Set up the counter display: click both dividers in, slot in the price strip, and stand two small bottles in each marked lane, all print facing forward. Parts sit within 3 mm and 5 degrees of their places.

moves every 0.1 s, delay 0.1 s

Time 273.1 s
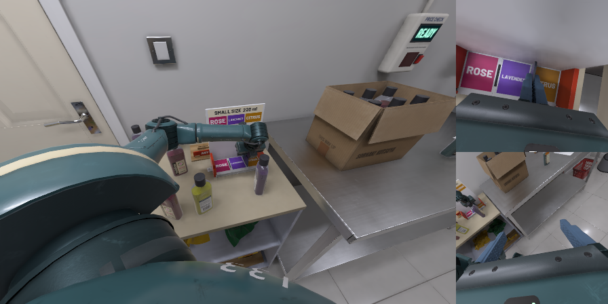C539 R617527187524559577594504467110e555543116 L515615385489587549597499525003e448561344 E542539

L499500501499499500513
hold
L499501500
hold
hold
hold
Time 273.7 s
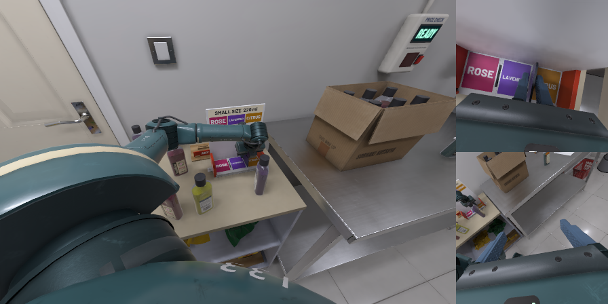C539 R617527187524559577594504467110e555543116 L515616385488587548597499526016e448561344 E542539

hold
L501485496
L500471492500501500500
L490466488500506500500
L477470484500511500516
L468477482500514500500
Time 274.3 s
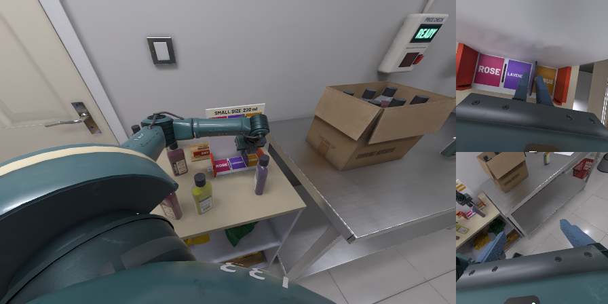C539 R617527187524559577594504467110e555543116 L514606382490587548598499522016e444557344 E542539

L463484481500517500500
L461489482500518500500
L459491483500518500500
L458492485500518500500
L458493489500518500500
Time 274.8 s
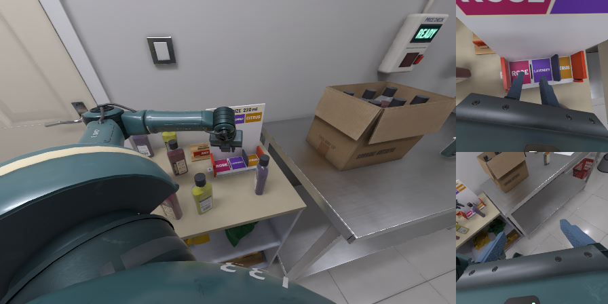C539 R617527187524559577594504467110e555543116 L491596371508587549599498487032e409544330 E542539

L459495497500518500500
L461497507500518500500
L468498520500518500500e477486470
L473499531501518500500
L477500538501518500500
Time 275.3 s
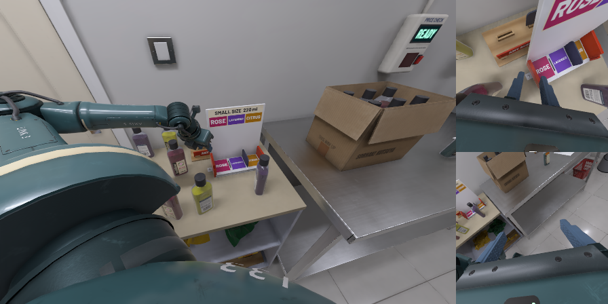C539 R617527187524559577594504467110e555543116 L471594375525586544589498454032e393534312 E542539

L481501541501518500500
L489501543501518500500
L498503541501519500500
L508506537501519499500
L517508534501518499500
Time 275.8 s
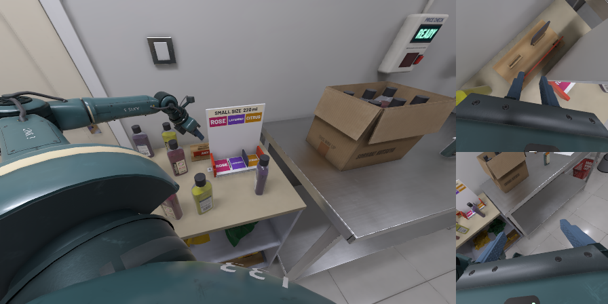C539 R617527187524559577594504467110e555543116 L465595397539585534568498426032e399538320 E542539

L526509531501518500500
L533511527501518500500
L539513525502518499500
L542513522502517499500
L538512517501514500500
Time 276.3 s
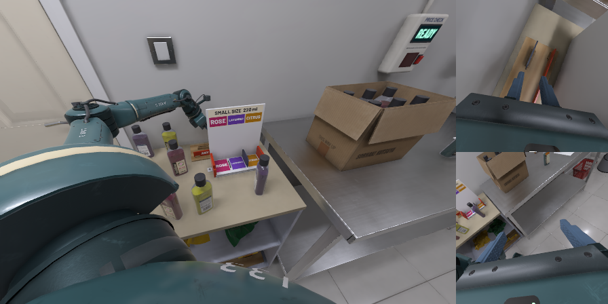C539 R617527187524559577594504467110e555543116 L482601413550584520539499408032e421549337 E542539

L532509513501511500500
L518505507501506500500
hold
hold
hold
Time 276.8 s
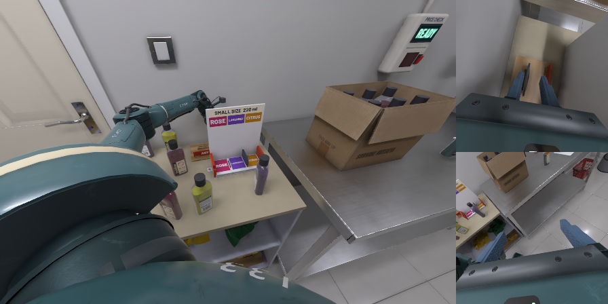C539 R617527187524559577594504467110e555543116 L493604417553584513526499403032e432552342 E542539

hold
hold
L499500501
hold
hold
hold
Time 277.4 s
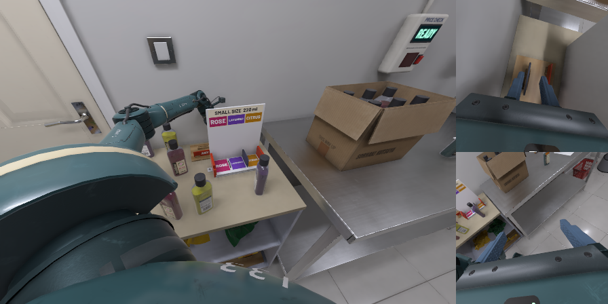C539 R617527187524559577594504467110e555543116 L493604417553584514526499403032e432552342 E542539

L503518504503500500500
L505534507506499501500
L504533505
L501521501501500500490
L500510500
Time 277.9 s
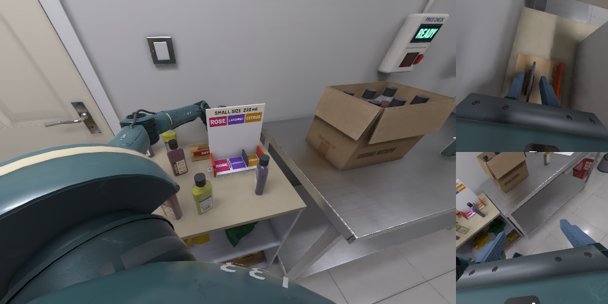C539 R617527187524559577594504467110e555543116 L494617419552583518527504404027e434557342 E542539

hold
L500501500
L499500500501500501478
hold
L500500500500500500500
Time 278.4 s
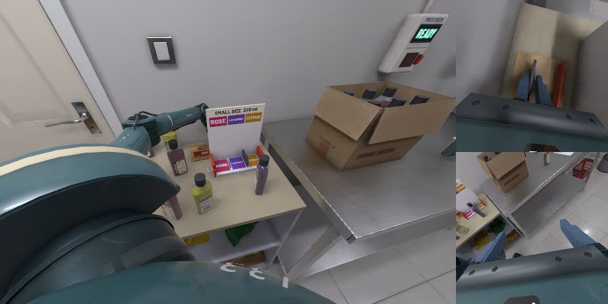C539 R617527187524559577594504467110e555543116 L494618419552584519526505404009e435557342 E542539

hold
hold
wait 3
L500493499
L500484499
L500475499e493486501
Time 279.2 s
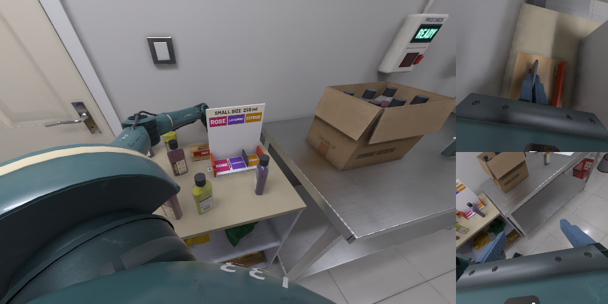C539 R617527187524559577594504467110e555543116 L494615419552584518526505404003e433556341 E542539

L499471498500499500500
L489476493499495500500
L478483486499490500500
L469482481499486499500
L464479478499484499500
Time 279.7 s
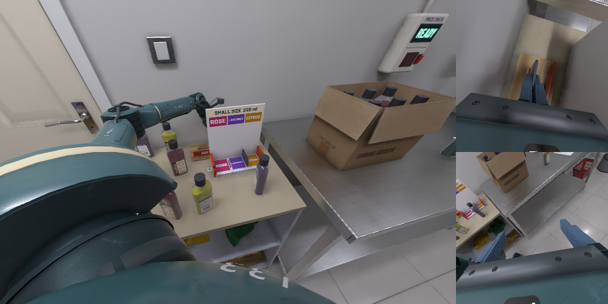C539 R617527187524559577594504467110e555543116 L489604416550584522534505406003e424549339 E542539

L462478476499483500500
L463479475499482500500
L466480475499482499500
L469482475499483499500
L477485473499483500500
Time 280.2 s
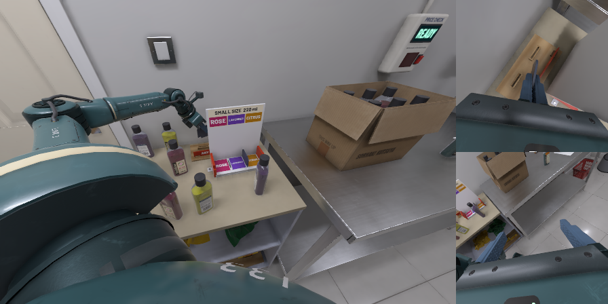C539 R617527187524559577594504467110e555543116 L469592403541583537563503422003e401539323 E542539

L488490471499482500500
L500496467499482500500
L508500462499482499500
L512502460499482499500
L515504461499482499500
